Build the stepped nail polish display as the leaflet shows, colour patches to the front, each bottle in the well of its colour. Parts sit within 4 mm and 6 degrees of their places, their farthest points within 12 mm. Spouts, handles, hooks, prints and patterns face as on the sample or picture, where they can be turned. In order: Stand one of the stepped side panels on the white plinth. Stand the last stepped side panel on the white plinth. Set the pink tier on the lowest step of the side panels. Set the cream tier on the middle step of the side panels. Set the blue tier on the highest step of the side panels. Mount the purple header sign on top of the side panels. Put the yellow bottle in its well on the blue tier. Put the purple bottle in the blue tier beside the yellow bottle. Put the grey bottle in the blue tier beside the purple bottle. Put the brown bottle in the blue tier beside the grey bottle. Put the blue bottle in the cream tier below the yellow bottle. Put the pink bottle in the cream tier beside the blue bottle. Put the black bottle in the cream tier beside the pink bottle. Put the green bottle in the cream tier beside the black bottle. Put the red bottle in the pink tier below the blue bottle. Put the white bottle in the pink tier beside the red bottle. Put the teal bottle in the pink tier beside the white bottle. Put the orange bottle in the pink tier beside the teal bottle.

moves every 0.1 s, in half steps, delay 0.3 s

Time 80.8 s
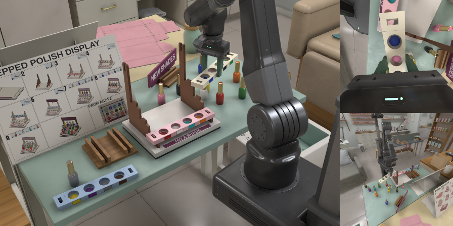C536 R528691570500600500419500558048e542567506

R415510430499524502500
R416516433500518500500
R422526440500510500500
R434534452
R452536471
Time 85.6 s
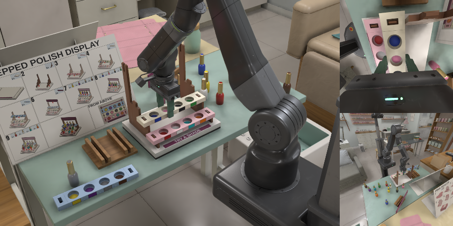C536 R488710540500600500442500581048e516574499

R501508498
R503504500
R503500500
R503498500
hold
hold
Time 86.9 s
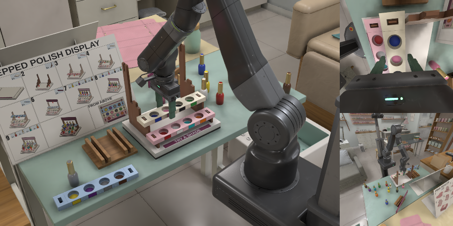C536 R488710540500600500441500581068e517573499

R501480498
R498464496
R488448483
R476442466500502500500
R460450444
R448466430500502500500
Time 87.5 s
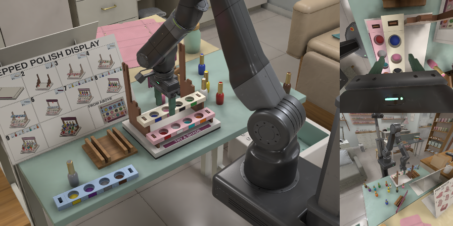C536 R488705540500600500442500581068e519571497

R440482421
R436494419500502500500
R436506419499504502500
R440514421
R441524422497502500500
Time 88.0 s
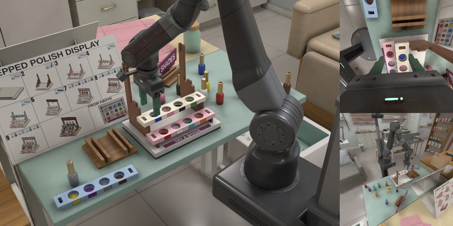C536 R474695523500600501443500582068e522567485

R441532422498502499500
R442538425500504500500
R443542426
R445546427499502502500
R448548430499502502500
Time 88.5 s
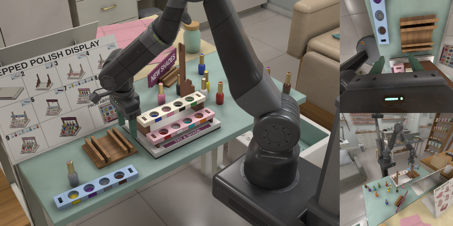C536 R457701502501600500445500584068e511571476

R448552433499502502500
R450552434499502502500
R457548442499502502500
R465538453
R476526466
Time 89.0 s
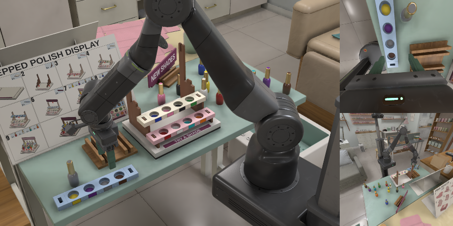C536 R444713484501600500447500585068e496580467

R486516479
R495508491
hold
hold
hold
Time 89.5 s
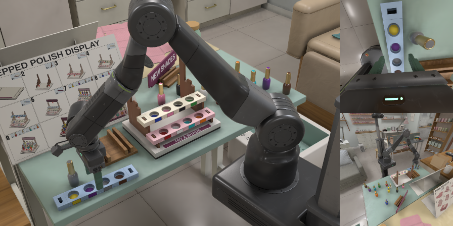C536 R435723473500600500448500585068e487588460

hold
R501516498
R501534498
R501536498
R501528498
R503514500
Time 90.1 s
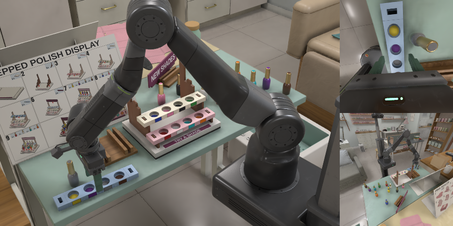C536 R434726472500600500448500585068e486590460

hold
hold
hold
R502498501500502500471
hold
hold
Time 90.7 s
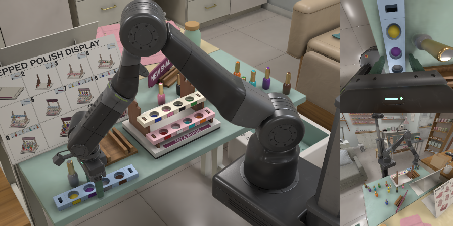C536 R434731472500600500448500585068e482594459

hold
hold
hold
hold
hold
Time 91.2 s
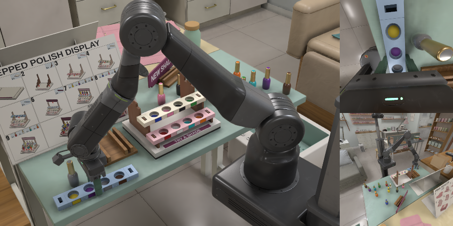C536 R434731472500600500448500586048e482594459

R504492501
R509476502
R527464511
R555460524
R576458536500498500500
R588458540
R594462542500498500500
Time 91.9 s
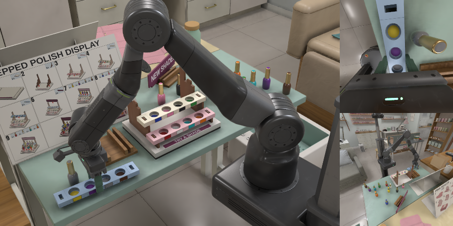C536 R436727473500600500448500586048e485590460

R593464543
R590462547501498498500
R588460553501496498500
R582460561
R574458567
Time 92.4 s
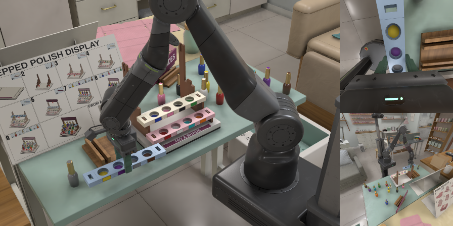C536 R459717484499600499447500585048e500577467

R564458577501498498500
R553458586
R539458593500498500500
R527460596500498500500
R516460601501498498500
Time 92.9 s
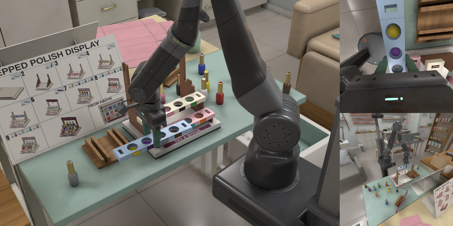C536 R480706501500600500445500584048e518567475

R508462602501498498500
R504464604501498498500
R501466604
R500472598502498501500
R500482588502498501500
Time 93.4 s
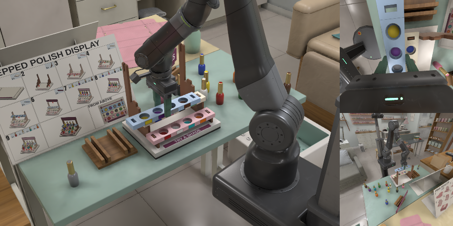C536 R486696526500600499444501583048e527565485

R500494566
R498506539
R499510517
R501504506
hold
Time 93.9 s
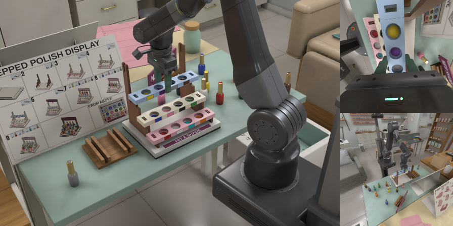C536 R486691551500600499442501582048e526568496

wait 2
R498500499
R497500500
R496502502
R496502502
R496504502
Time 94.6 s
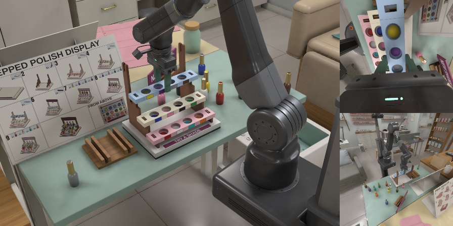C536 R486692553500600500442500582048e524570499

R500504500
R501506498
R501508498
R501510498
R501510498
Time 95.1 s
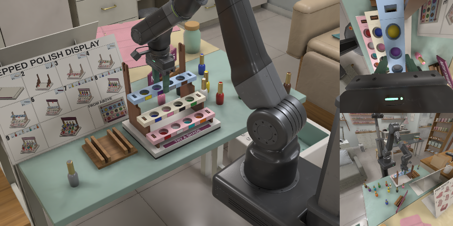C536 R485694554500600500442500582048e523571500

R501506498
hold
hold
hold
R501498498
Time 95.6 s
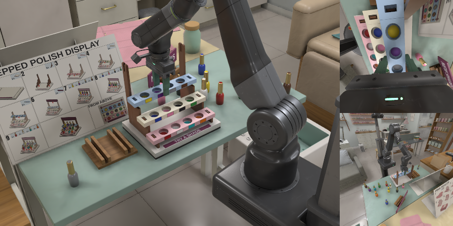C536 R485697554500600500442500582048e522572501

R501502498
R500504497
R498506496
R498506496
R500508497
R500508497
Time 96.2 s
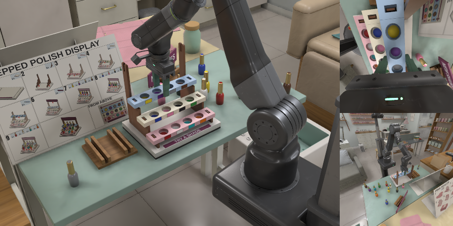C536 R484698554500600500442500582048e521572501

R500510497
R500514497
R500518497
R501520498
R501522498
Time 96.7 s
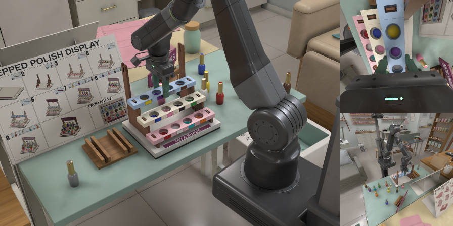C536 R484699554500600500442500582048e520573502

R501518498
R503514500
R504510501
R504506501
R506502502
R506500502
hold
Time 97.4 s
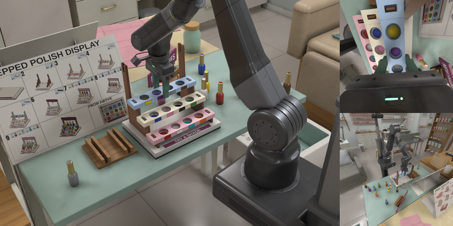C536 R484699554500600500442500582048e520573502

hold
R501498498
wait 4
R503498500500500500513
hold
hold
hold
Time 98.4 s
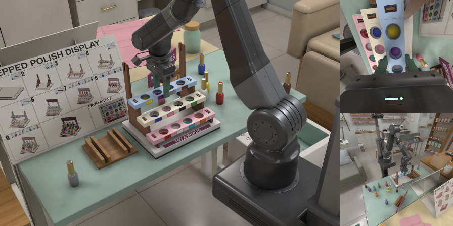C536 R485699554500600500442500582048e521573502

R501492498
R501474498
R495458509500498500500
R485452529500494500500
R473464555500490500500
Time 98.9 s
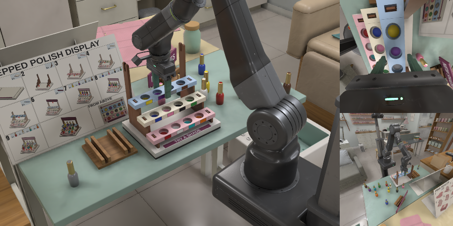C536 R485698554500600500442500582061e521572502

R459488577500484500500
R453510590500478500500
R458526594500476500500
R470530595500478500500
R482532599500478500500
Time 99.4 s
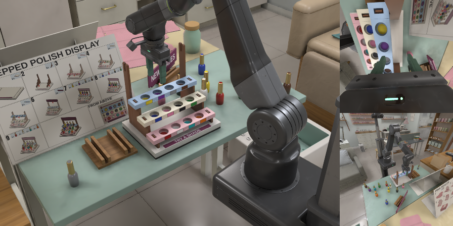C536 R479689565500600500436500577061e520574505

R495532602502476501500
R503534601502476501500
R510532601502478501500
R518532602500478500500
R523528595500480500500
